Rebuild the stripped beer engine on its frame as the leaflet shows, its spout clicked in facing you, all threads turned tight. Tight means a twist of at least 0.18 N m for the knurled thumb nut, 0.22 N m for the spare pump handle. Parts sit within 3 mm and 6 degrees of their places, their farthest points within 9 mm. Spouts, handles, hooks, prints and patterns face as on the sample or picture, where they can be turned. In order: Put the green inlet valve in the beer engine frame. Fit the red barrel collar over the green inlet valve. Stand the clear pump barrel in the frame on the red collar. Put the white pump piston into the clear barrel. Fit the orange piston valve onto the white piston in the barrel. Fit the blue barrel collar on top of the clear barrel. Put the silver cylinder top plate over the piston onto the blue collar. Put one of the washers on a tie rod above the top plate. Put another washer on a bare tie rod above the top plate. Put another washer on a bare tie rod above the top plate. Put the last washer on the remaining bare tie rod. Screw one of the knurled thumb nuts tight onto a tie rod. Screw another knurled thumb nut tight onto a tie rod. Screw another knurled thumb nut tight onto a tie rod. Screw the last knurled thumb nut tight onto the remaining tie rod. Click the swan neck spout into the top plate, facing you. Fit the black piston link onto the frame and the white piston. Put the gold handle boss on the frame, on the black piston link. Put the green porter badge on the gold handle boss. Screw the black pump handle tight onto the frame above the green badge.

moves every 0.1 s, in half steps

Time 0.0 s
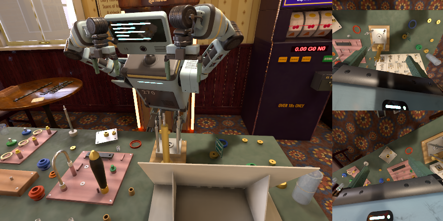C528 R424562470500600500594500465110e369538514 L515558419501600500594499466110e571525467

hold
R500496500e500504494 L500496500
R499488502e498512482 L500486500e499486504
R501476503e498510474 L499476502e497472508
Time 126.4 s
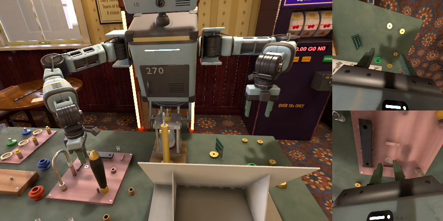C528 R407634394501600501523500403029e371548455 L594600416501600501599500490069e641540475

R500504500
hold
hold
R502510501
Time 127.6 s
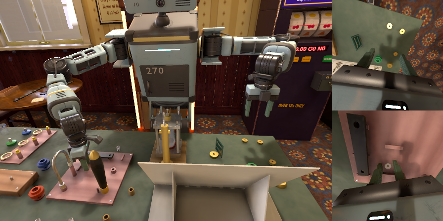C528 R407644394500600500522500402025e374553453 L594600416501600501599500490069e641540475

hold
hold
hold
hold
R500494500
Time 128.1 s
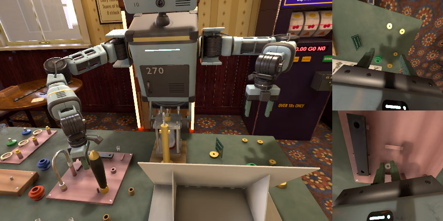C528 R407644394500600500522500402016e374553453 L594600416501600501599500490069e641540475

R500478500
R501450498
R504430501499498502500
R517420506499494502500
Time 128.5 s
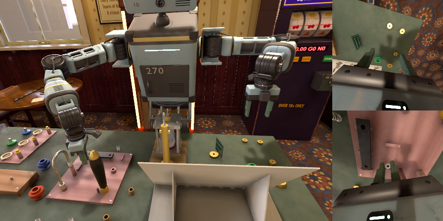C528 R407634394500600500523500403016e372548455 L594600416501600501599500490069e641540475

R537422510502488501500
R564432518502478501500
R588442526500470500500e518468479
R599446532500466500500
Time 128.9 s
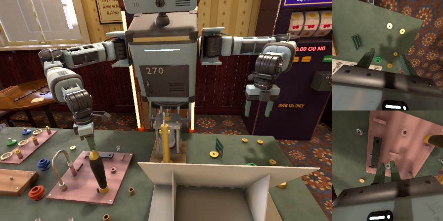C528 R421619398500600500538500407016e372541453 L594600416501600501599499490069e641540475

R603446533500464500500
R605446532501464498500
R605448532501466498500
R605446534502466501500e555468457
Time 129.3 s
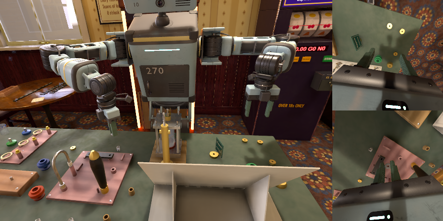C528 R441609405500600500558500419016e380535446 L594600416501600501599499490069e641540475

R605446534502464501500e561466457
R607446532500464500500e565468459
R607448534501464498500e571472461
R605446534501464498500
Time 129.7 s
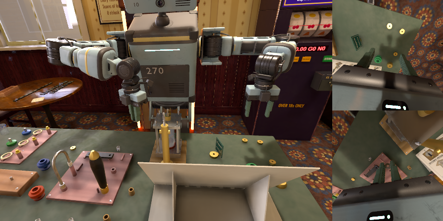C528 R467596413499600500580501440016e395528437 L594600416501600501599499490069e641540475

R603446531500464500500
R605454534500464500500
R605460534500466500500
R599482532502468501500
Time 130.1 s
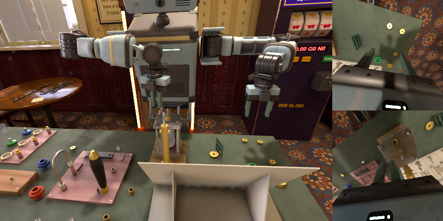C528 R490585420499600500593501464016e414523430 L594600416501600501599499490069e641540475

R591508529501468498500e588502484
R578530525501472498500
R561540519500480500500
R540534514500486500500
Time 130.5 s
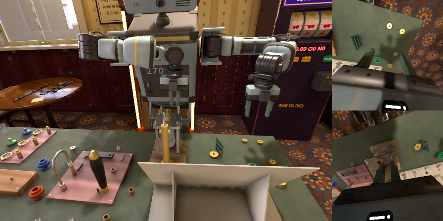C528 R506589425498600501598502483016e432526427 L594600416501600501599499490069e641540475

R523522508501492498500
R509510503
hold
R500500500
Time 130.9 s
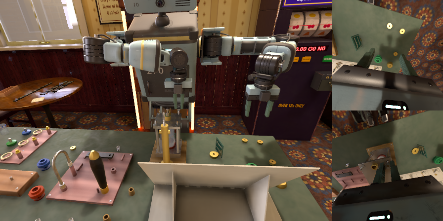C528 R510593427499600501599501488016e434528427 L594600416501600501599500490069e641540475

hold
hold
R498508499
R498514499497500501500
R498518499
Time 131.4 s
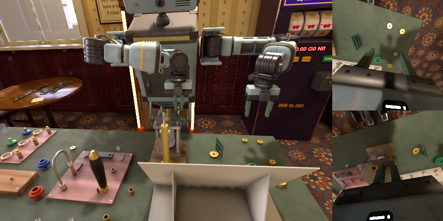C528 R510595427498600500599502488016e434528427 L594600416501600501599500490069e641540475

R500516500500500500500
R500510500
hold
hold
R500506500 L504508495500498500472
